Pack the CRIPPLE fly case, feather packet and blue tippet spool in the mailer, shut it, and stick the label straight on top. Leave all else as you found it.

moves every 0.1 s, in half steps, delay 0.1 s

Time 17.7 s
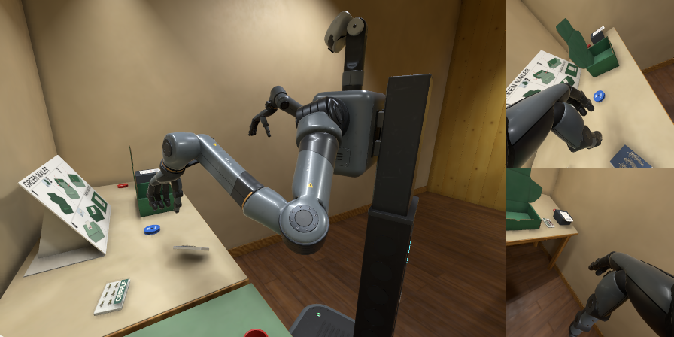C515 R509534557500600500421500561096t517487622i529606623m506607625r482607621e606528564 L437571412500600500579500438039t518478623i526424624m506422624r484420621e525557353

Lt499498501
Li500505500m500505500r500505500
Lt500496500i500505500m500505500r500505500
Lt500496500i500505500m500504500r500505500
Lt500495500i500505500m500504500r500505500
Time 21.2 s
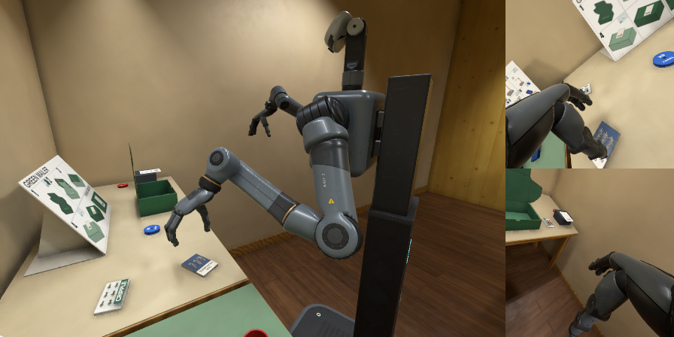C515 R509534557500600500421500561096t517487622i529606623m506607625r482607621e606528564 L456586396500600500583500556080t517501624i528405625m506405625r483405621e548571366

L521514485500462500500
L521514485498464499500
L517514487498466499500
L515512487500472500500
L508506493500484500500
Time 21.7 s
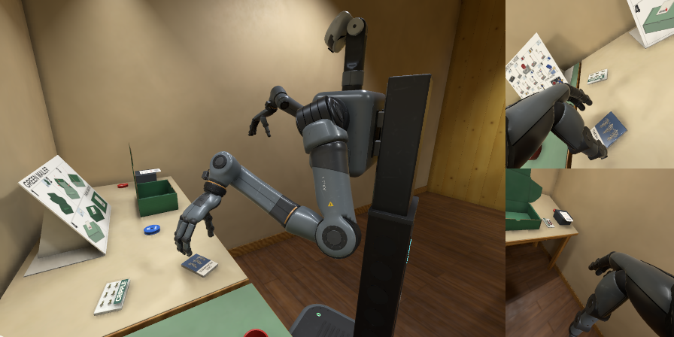C515 R509534557500600500421500561096t517487622i529606623m506607625r482607621e606528564 L461589392500600500560500580080t517501624i528405625m506405625r483405621e551574372

hold
L500500500
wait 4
L499500498
hold
hold
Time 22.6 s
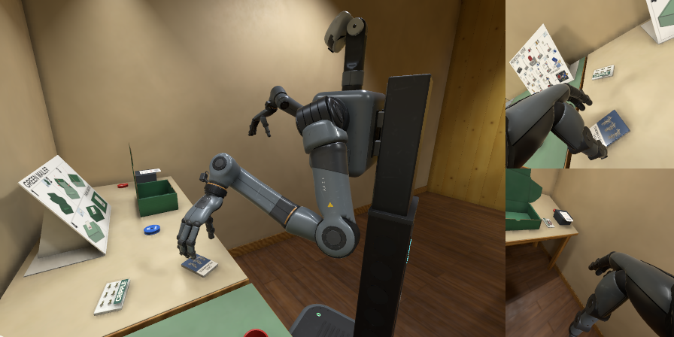C515 R509534557500600500421500561096t517487622i529606623m506607625r482607621e606528564 L461590391500600500557500582080t517501624i528405625m506405625r483405621e551574373

L500504500
L500522500500496500500e505498496
L498542501
L496554501500496500500
L498556501500496500500
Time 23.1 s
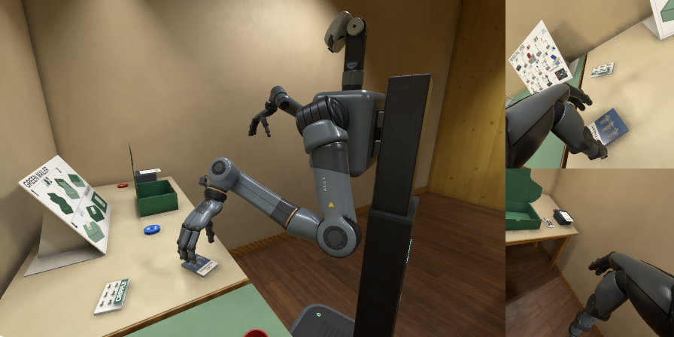C515 R509534557500600500421500561096t517487622i529606623m506607625r482607621e606528564 L461596391500600500555500584080t517501624i528405625m506405625r483405621e552574373

L500544500
L502530499
L500522500
L501518502
L501510502
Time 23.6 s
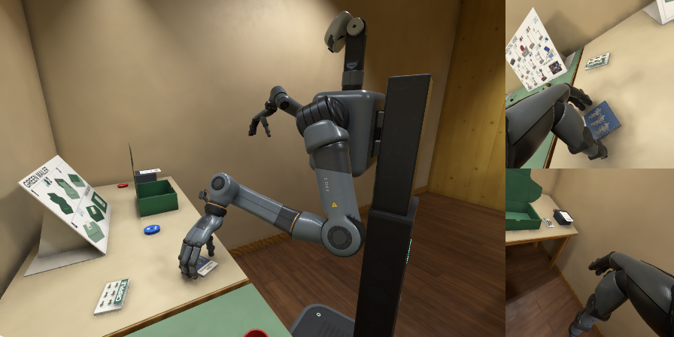C515 R509534557500600500421500561096t517487622i529606623m506607625r482607621e606528564 L461606391500600499553501584080t517501624i528405625m506405624r483405621e555574374

hold
hold
Lt500498500i500501500m500502500
Lt500494500i500503500m500503500r501506500
Lt500491501i500505501m500504501
Lt500491501r500505500
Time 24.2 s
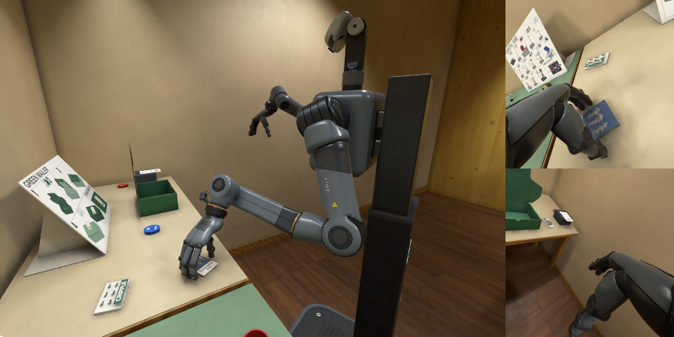C515 R509534557500600500421500561096t517487622i529606623m506607625r482607621e606528564 L461606391499600499554501584077t517500624i528407625m506404624r483408621e555574374

L500506500i500504500m500505500r500503500
Lt500494500m500505500
hold
Lt501494500i500503500m500503500r500502500
Lt501494500i500503500m500504500r500503500
Lt501494500i500503500
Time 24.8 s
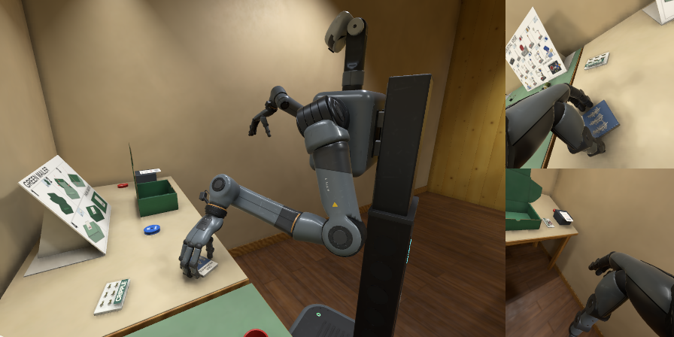C515 R509534557500600500421500561096t517487622i529606623m506607625r482607621e606528564 L461606392499600500554501584067t516494624i527412625m506409624r484413621e555574374

Lt501494500i500504500m500503500r500502500
Lt501493500i500504500m500503500r500502500
Li500504500m500504500r500503500
Lt500493499i500505500
Lt500493499m500503500r500503500
Lt500492499i500506500m500503500r500504500
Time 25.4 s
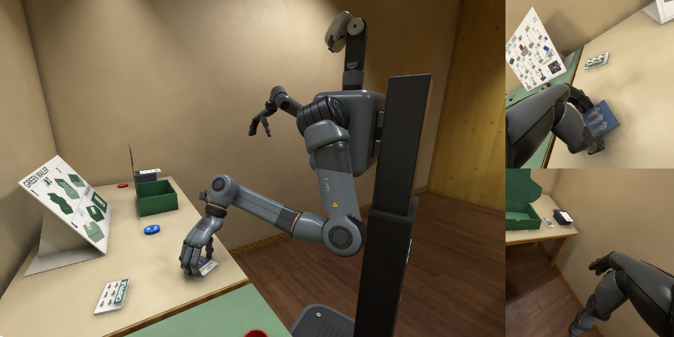C515 R509534557500600500421500561096t517487622i529606624m506607625r482607621e606528564 L461606392499600500554500584058t517489624i527415625m506415624r484417621e555574374

L500504500t500492500i499507500m500505500r500501500
L500502500r500501500
hold
hold
L501474502e490498495
L499446509501504498500e481500493
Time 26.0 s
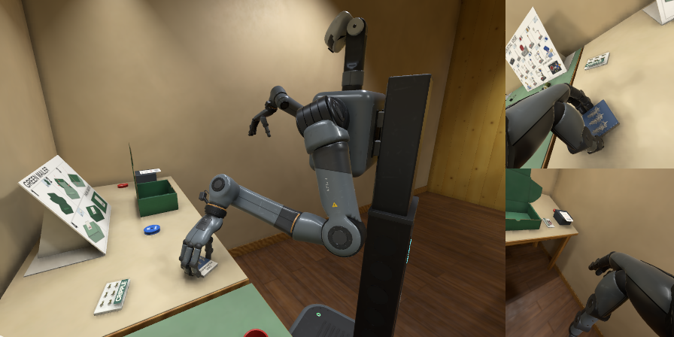C515 R509534557500600500421500561096t517487622i529606624m506607625r482607621e606528564 L461604392500600500553500584056t517489624i527417625m506417624r484418621e554574374

L493440531500516500500e472502496
L489452553500528500500t501491500e468504497
L485462567500534500500e464504498
L484470572500536500500e461502502
L485472574500536500500e459502502
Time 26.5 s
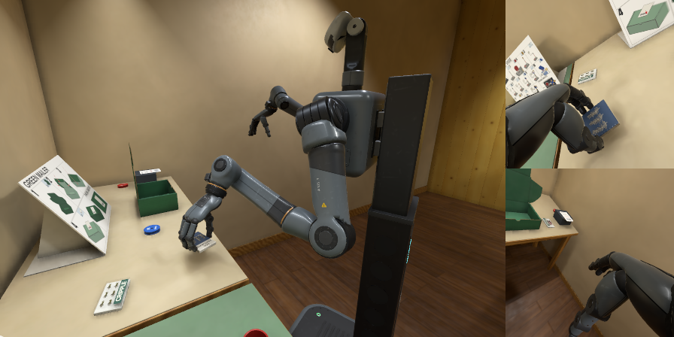C515 R509534557500600500421500561096t517487622i529606623m506607625r482607621e606528564 L458591406500600499572500569056t517489624i527417625m506417624r484418621e545575373

L484472572502536499500
L485472574502536499500
L485474574502538499500
L485474574500538500500
L486472571501536502500
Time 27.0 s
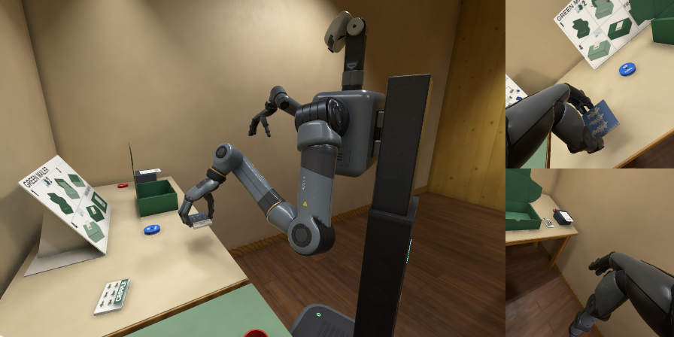C515 R509534557500600500421500561096t517487622i529606623m506607625r482607621e606528564 L454584425500600499591500540056t517489624i527417625m506417624r484418621e533575376

L486472571502536501500
L485472574502536499500e449496518
L485474574502536499500
L484474572502536499500
L486476565500534500500
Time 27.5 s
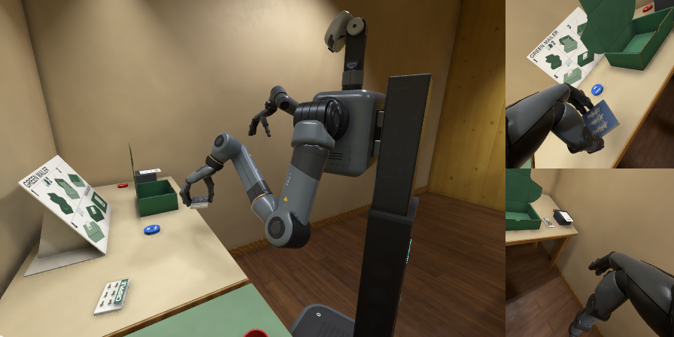C515 R509534557500600500421500561096t517487622i529606623m506607625r482607621e606528564 L451577445500600500600500508056t517489624i527417625m506417624r484418621e520574383

L490478555500528500500
L495488531502516499500
L499496511
hold
hold
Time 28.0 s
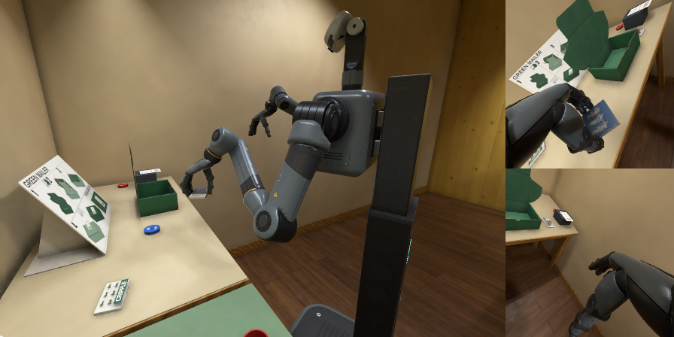C515 R509534557500600500421500561096t517487622i529606623m506607625r482607621e606528564 L450574453501600500600499494056t517489624i527417625m506417624r484418621e514574386

hold
B501500496
B504500489
B507500480
B509500471
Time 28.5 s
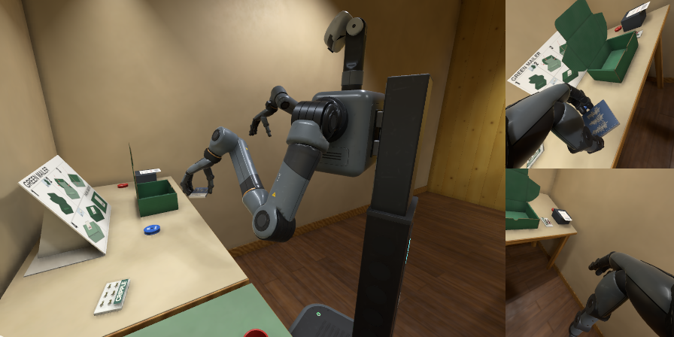C515 R511534559500600500423500564096t517487622i529606623m506607625r482607621e609528564 L449574457500600500600500492056t517489624i527417625m506417624r484418621e512574389

R501502504 L499500504 B512500463
B515499456
B517499450
R501500502 B519499445
L501500502 B521499440
